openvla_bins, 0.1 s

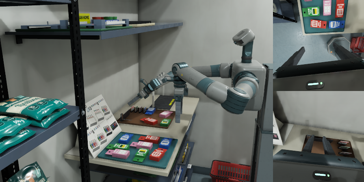R -45 92 2104, -72 56 42, 33 -26 91, 38. L 232 136 1467, 2 96 26, 24 -26 94, 128. Base. Camera 788, -2 -96 -26

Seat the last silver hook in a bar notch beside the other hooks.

121 135 123 128 128 128 75 128 128 128 128 128 128 255 128 128 128
